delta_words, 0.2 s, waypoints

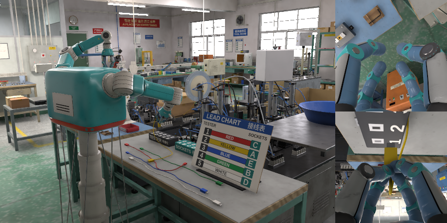R -62 486 1950, -39 82 43, -91 -41 -3, 0, tips 0 -1 120, 6 0 123, 0 9 121, -10 0 122. L -414 118 2089, 1 100 0, 74 -1 -67, 24, tips 0 19 123, 19 0 123, 0 -19 123, -19 0 123. Base. Camera 628, 0 21 98, 100 2 0

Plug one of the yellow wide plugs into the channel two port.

R right 9 down 17 away 24 tipaway 0t500520483i464500466m500469472r533500470 L right 0 close 1t500500500i500500500m500500500r500500500 B500500500
